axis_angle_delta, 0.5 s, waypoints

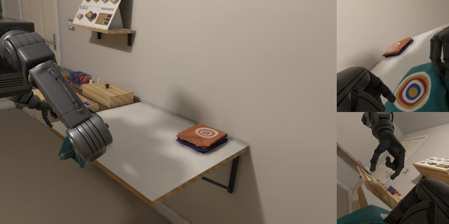R 270 -58 821, 21 63 -74, 23 71 67, 1, tips 12 29 106, 15 43 105, 3 42 107, -11 39 102, -24 40 92. L 263 72 874, 22 -28 -93, -82 46 -34, 25, tips 12 -13 105, 12 -65 105, 5 -37 62, -8 -34 56, -18 -33 50. Base. Camera -228 -1042 1385, 69 63 -35, 69 -72 7

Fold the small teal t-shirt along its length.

right position: 0.0 0.0 0.0; gripper: 0.0; thumb: 0.3 2.7 -1.1; index: 0.2 -1.3 -0.4; middle: 0.1 -0.9 -0.5; ring: 0.0 -0.1 0.0; little: 0.0 0.1 0.0
left position: 0.2 -0.7 0.3; rotation: 0.15 0.35 0.92 4.3; gripper: 2.5; thumb: 0.0 -0.1 0.0; index: 0.1 0.0 0.0; middle: 0.0 0.0 0.0; ring: 0.0 -0.1 0.0; little: 0.1 0.0 0.0
base: 0.0 0.0 0.0
